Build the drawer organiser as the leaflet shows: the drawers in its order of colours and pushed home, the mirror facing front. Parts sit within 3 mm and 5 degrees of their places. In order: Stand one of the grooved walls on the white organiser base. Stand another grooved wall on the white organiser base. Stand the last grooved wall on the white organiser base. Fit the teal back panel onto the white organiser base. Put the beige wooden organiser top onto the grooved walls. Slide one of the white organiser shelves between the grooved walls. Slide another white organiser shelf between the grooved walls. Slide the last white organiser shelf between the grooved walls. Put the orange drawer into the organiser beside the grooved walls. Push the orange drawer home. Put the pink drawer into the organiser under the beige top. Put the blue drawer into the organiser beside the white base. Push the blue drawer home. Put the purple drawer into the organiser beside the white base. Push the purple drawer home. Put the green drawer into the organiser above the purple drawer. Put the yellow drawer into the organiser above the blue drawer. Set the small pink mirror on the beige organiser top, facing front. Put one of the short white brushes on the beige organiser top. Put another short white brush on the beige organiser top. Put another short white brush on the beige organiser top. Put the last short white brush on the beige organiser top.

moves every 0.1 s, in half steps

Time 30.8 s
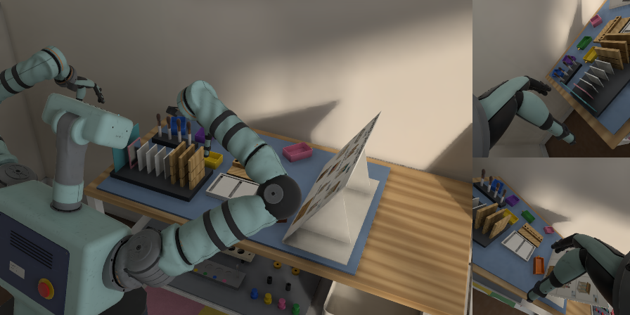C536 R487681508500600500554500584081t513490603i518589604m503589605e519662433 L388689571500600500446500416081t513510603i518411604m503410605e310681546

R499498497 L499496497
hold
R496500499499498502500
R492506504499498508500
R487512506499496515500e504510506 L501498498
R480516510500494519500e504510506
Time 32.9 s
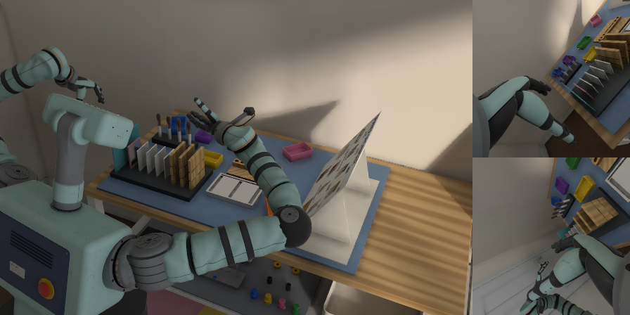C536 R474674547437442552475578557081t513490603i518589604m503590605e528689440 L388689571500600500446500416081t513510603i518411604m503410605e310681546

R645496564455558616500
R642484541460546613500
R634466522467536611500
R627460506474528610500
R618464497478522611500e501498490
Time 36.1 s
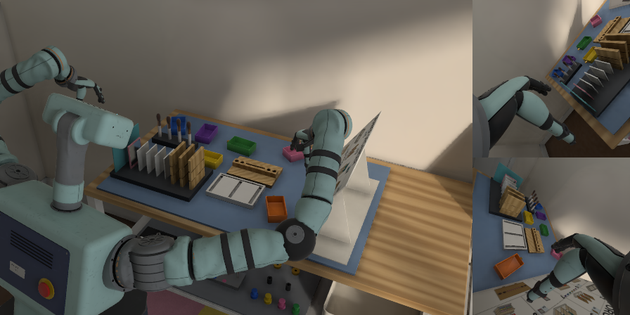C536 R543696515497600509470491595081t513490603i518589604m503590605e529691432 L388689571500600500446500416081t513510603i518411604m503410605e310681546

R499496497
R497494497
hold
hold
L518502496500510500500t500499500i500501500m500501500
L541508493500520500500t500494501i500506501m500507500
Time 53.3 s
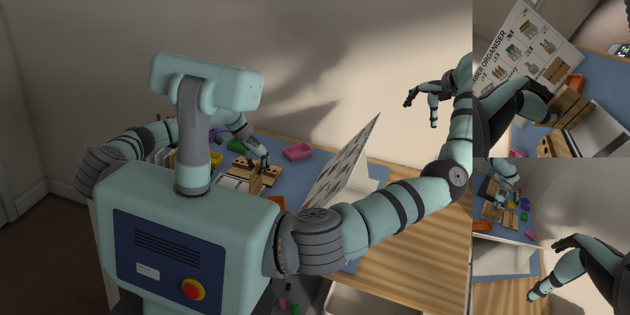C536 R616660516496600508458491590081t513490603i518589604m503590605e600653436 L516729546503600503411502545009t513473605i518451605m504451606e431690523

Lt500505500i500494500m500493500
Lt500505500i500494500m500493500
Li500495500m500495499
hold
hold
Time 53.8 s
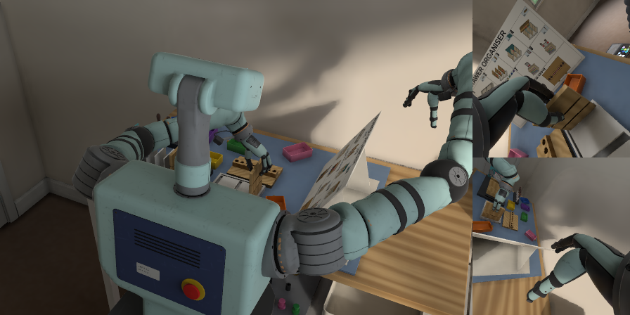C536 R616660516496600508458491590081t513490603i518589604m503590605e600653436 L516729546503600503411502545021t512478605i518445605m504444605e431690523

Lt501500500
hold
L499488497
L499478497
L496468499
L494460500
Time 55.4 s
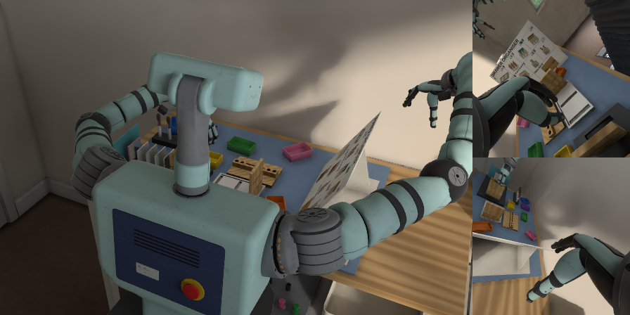C536 R616660516496600508458491590081t513490603i518589604m503590605e600653436 L472715562502600501410501543021t512478605i518444605m504444605e402680522

L428532524
L457528513499500502500
L480516503
L494502498499500502500
hold
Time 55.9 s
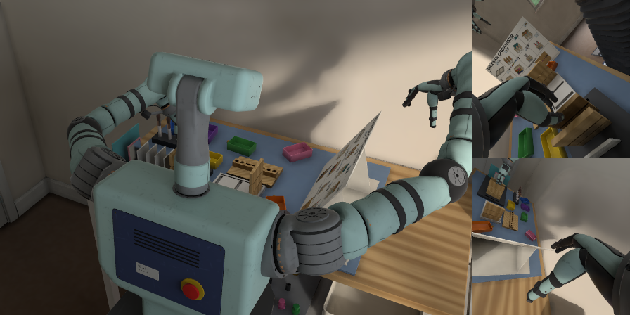C536 R616660516496600508458491590081t513490603i518589604m503590605e600653436 L461721566501600500410500543021t512478605i518444605m504444605e398682520

L501496498
L501500498
L499512497
L499522497
L501526498499500502500
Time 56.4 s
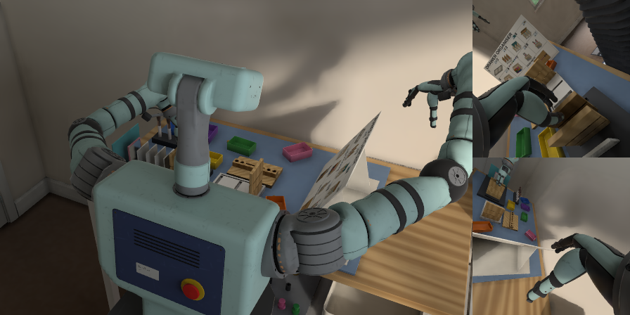C536 R616660516496600508458491590081t513490603i518589604m503590605e600653436 L461724566500600500409500542021t512478605i518444605m504444605e398683520

L501526498
L501520498
L501512498
L499504497
hold
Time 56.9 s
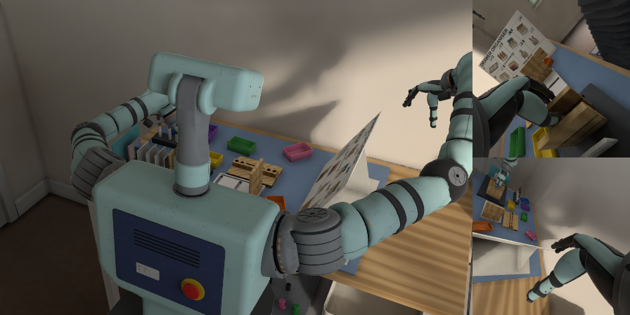C536 R616660516496600508458491590081t513490603i518589604m503590605e600653436 L461729566499600500409500542021t512478605i518444605m504444605e400686520

hold
Lt500496500i500502500m500502500
Lt500494500i500505500m500505500
Lt500494500
Lt500494500i500505500m500505500
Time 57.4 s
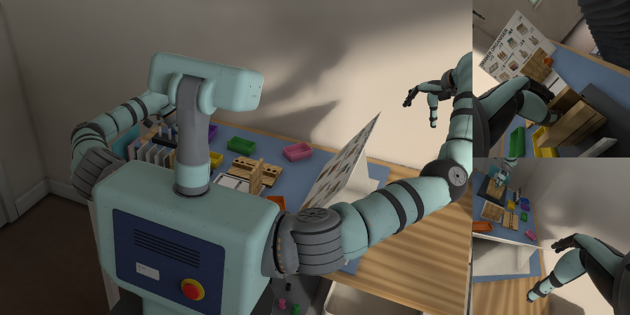C536 R616660516496600508458491590081t513490603i518589604m503590605e600653436 L461729566499600500409500542012t512473605i518449605m504448605e399686520

Lt500494500i500505500m500505500
Lt500494500i500505500m500505500
Lt500499500i500501500m500503500
Lt501493498i499503499m500501499
Lt501488495i499506497m500502498
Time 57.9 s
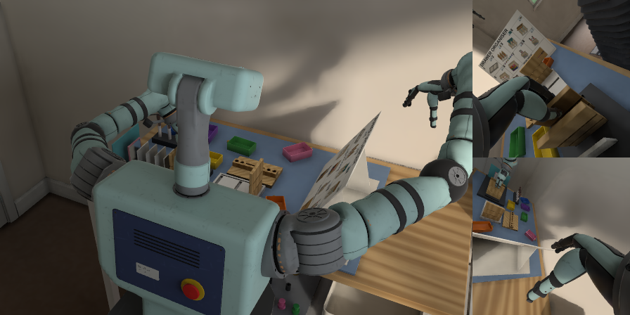C536 R616660516496600508458491590081t513490603i518589604m503590605e600653436 L461729566499600500409500542007t512470605i518451606m503451606e399686520

L501490498t502484494i499509497m500503498
L501482498m500504498
L499474497i499510497m500506498
L499470496
L508466494
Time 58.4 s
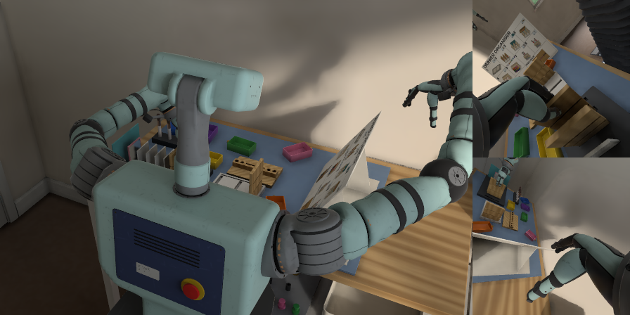C536 R616660516496600508458491590081t513490603i518589604m503590605e600653436 L461724566499600500409500542005t513469605i517451606m503451605e399683520

L525462490
L552458480503500499500
L578454470503500497500
L595466464504500495500
L605484461
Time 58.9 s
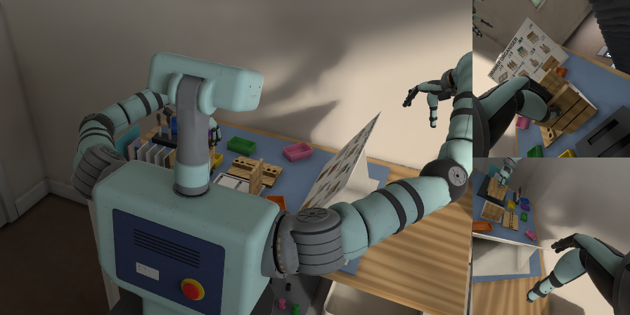C536 R616660516496600508458491590081t513490603i518589604m503590605e600653436 L481715559501600502409500542005t513469605i517451606m503451605e405681523

L602506462502500494500
L590524466
L562530475503500497500t500486495i500510496m501504498
L533528484503498497500
L511516493
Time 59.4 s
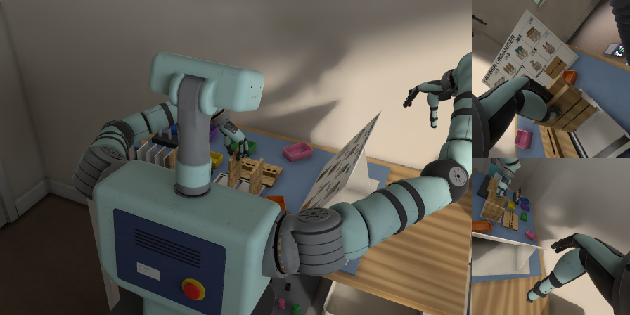C536 R616660516496600508458491590081t513490603i518589604m503590605e600653436 L500722553504600504409502542005t512469605i517452606m504451605e417686524

L501502498501500498500
hold
hold
L496504499499498497500
L496510499
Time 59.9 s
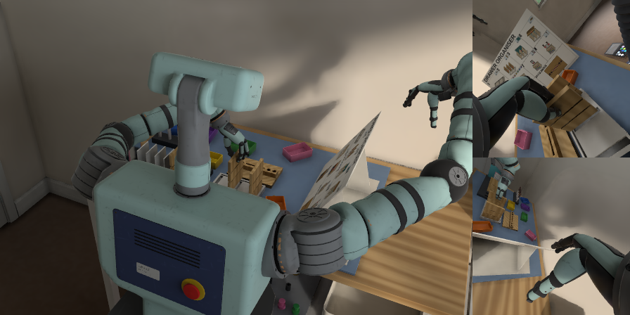C536 R616660516496600508458491590081t513490603i518589604m503590605e600653436 L499723553505600503409503541005t512469605i517452605m504451605e417688523

L496510499499498496500
L496510499498496495500
L496504499
hold
hold
L498498499
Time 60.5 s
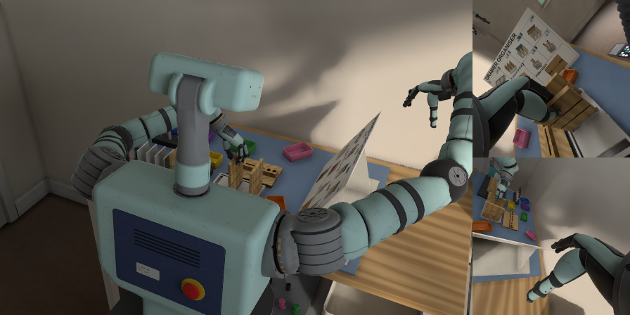C536 R616660516496600508458491590081t513490603i518589604m503590605e600653436 L499725553507600502408506540005t512469605i517452605m504451605e416690523

L498500499501498498500
L497502497t502486495m500506497
L497504497
L499504497499500502500
L500502500497500503500
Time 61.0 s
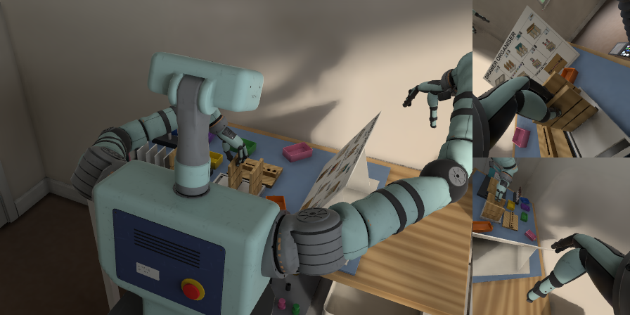C536 R616660516496600508458491590081t513490603i518589604m503590605e600653436 L499727553507600502408506539005t512469605i517452605m504451605e416691522

L501502503493500502500
L501502503493500502500
L501504503
L499508504499500502500
L497510501
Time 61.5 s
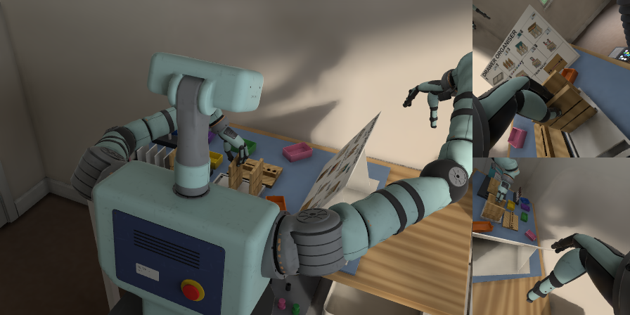C536 R616660515496600508458491590081t513490603i518589604m503590605e600653436 L500727553506600498408506539005t512469605i517452605m504451605e419690523

L499512502
hold
hold
L498502499
hold
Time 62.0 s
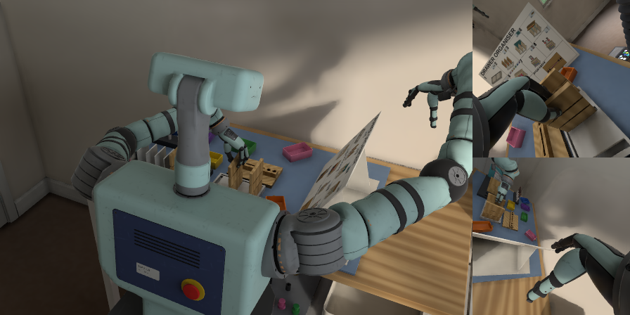C536 R616660516496600508458491590081t513490603i518589604m503590605e600653436 L500729554506600498408506539005t513469605i517452605m504451605e419691523

L496500499
L498492499
L498484499
L498480499
L499484497
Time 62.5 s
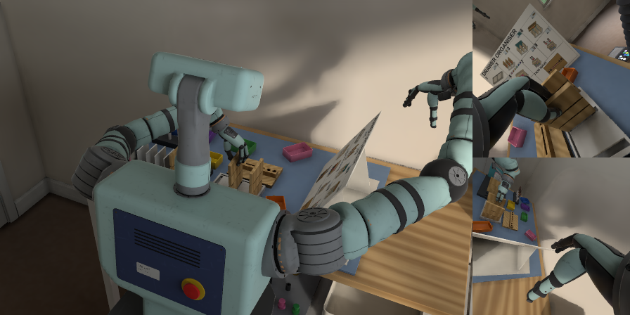C536 R616660516496600508458491590081t513490603i518589604m503590605e600653436 L500727554505600498408506539005t513469605i517452605m504451605e419690523

hold
L497494497
hold
hold
L501500498497502501500
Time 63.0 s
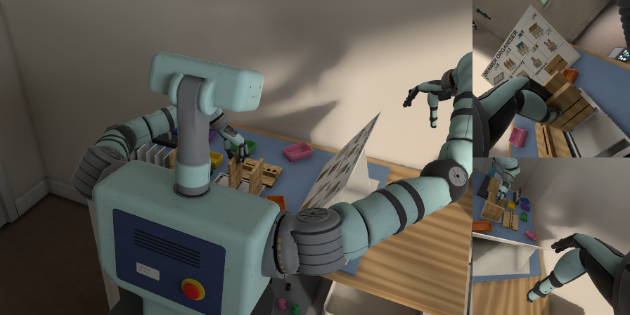C536 R616660516496600508458491590081t513490603i518589604m503590605e600653436 L499726554505600498408506539005t513469605i517452605m504451605e418689523

L501500498497504501500t500486495m500504498
L499500497
hold
hold
hold
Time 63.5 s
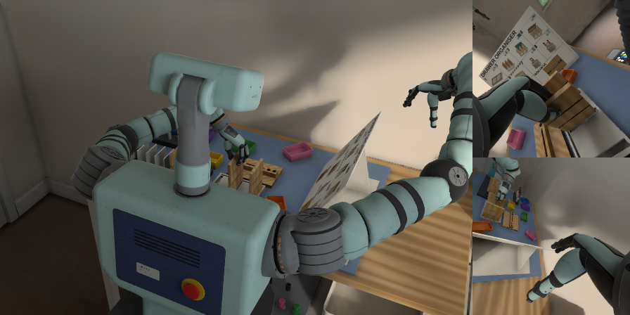C536 R616660516496600508458491590081t513490603i518589604m503590605e600653436 L500727554505600497409506540005t512469605i517452605m504451605e420689523

L499496497499498502500
hold
L497500497498498499500
L497504497
L498504499
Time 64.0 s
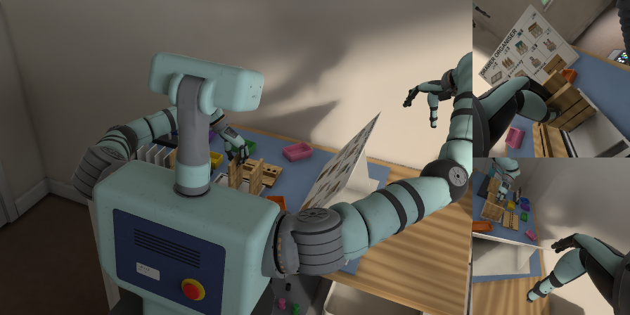C536 R616660516496600508458491590081t513490603i518589604m503590605e600653436 L500728554504600495408506539005t512469605i517452605m504451605e420690523

L498504499497500501500
L499502502494500504500
L501502504492500504500
hold
hold
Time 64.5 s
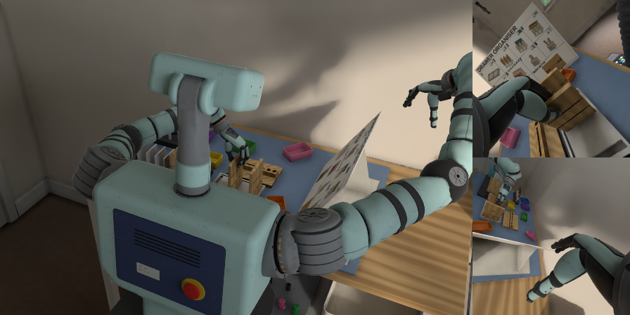C536 R616660516496600508458491590081t513490603i518589604m503590605e600653436 L500729554502600491408505539005t512469605i517452605m504451605e423689523

L499496497500500500500
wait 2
L499500497
L500504500
L498506499498498499500
L499504497
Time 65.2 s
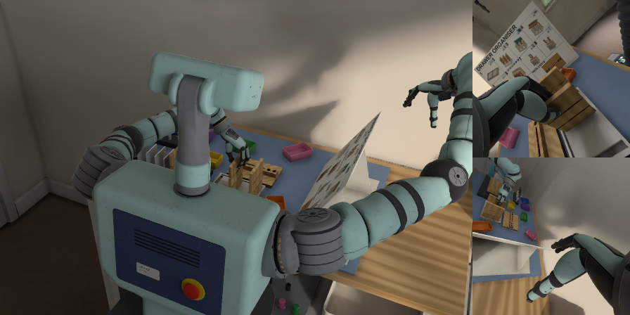C536 R616660516496600508458491590081t513490603i518589604m503590605e600653436 L500730555502599490408506538005t512469605i517452605m504451605e423690523

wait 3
Lt500490497i500506498m500504499
Lt500496499i500502499m500501500
Lt500501500i500499500m500499500
Lt500501500i500499500m500499500
Lt500502500i500498500m500498500
Lt500502500i500498500m500497500
Lt500506500i500495500m500494500
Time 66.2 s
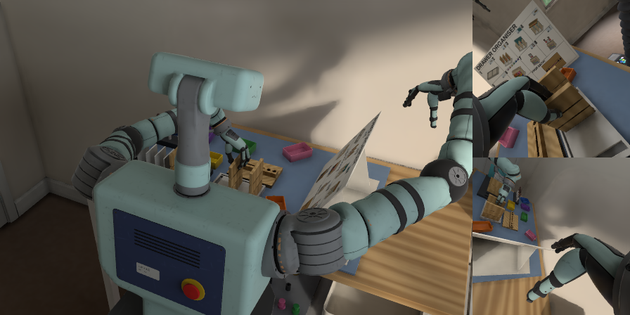C536 R616660516496600508458491590081t513490603i518589604m503590605e600653436 L500731555502599490408506538010t512472605i517449605m504448605e423690523

Li500494500
Lm500497500
Lt501502500
hold
hold
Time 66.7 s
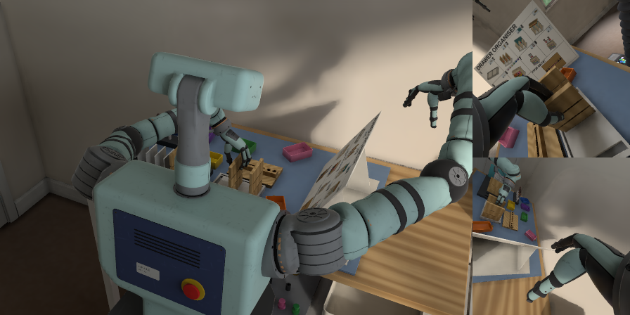C536 R616660516496600508458491590081t513490603i518589604m503590605e600653436 L500731555502599490408506538021t512477605i517444605m503444605e423690523

hold
L498488499
L498478499
L497468497
L497462497
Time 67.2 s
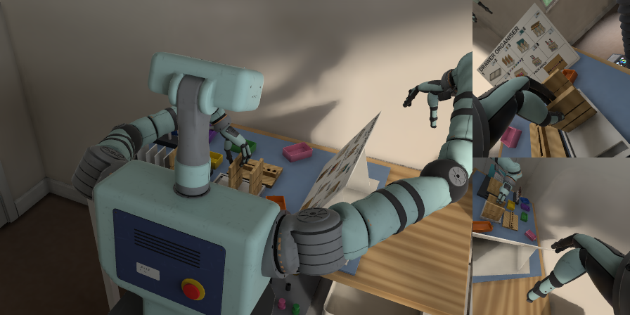C536 R616660516496600508458491590081t513490603i518589604m503590605e600653436 L500727555502599490408506538021t513477605i517444605m503444605e423688524

L489462500502502501500
L475464506
L449460512503502499500
L425456520504502499500e451468502
L409464525506502502500
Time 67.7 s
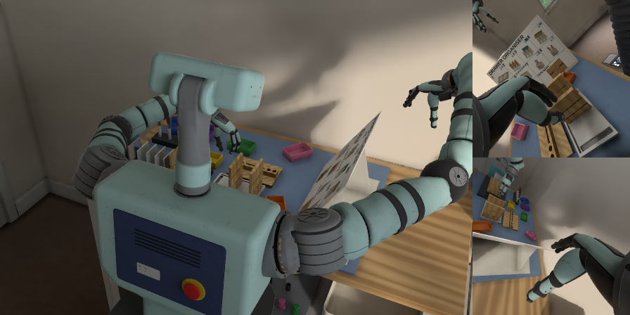C536 R616660516496600508458491590081t513490603i518589604m503590605e600653436 L490716558502600493408505539021t513477605i517444605m503444605e414682525

L399476528506502502500
L396488529506504502500
L396498531506504502500
L403514529506502502500
L416528523
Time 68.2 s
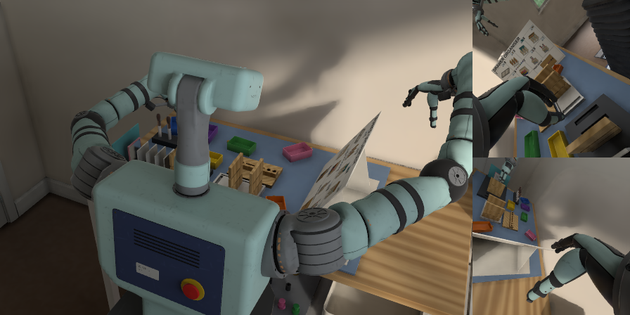C536 R616660516496600508458491590081t513490603i518589604m503590605e600653436 L462715567501600499409501541021t513477605i517444605m503444605e399679521

L440530515503502503500
L465526509
L484514503
hold
hold
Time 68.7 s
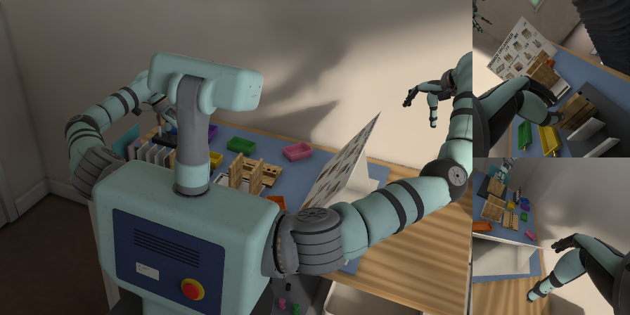C536 R616660516496600508458491590081t513490603i518589604m503590605e600653436 L453721570500600500409500542021t513477605i517444605m503444605e396680520

hold
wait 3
L501496496
hold
hold
L499498497
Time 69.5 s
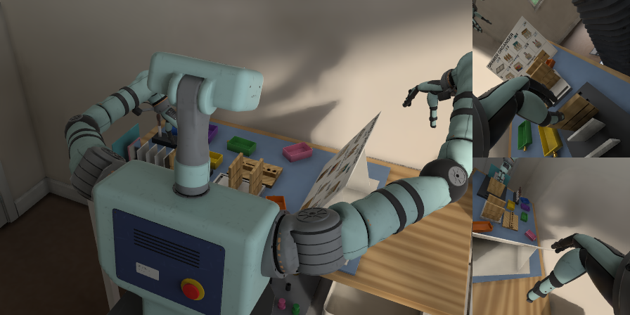C536 R616660516496600508458491590081t513490603i518589604m503590605e600653436 L453721570500600500409500542021t513477605i517444605m503444605e396680520

L499500497
L499512497
L499524497
L501528498
L501526498
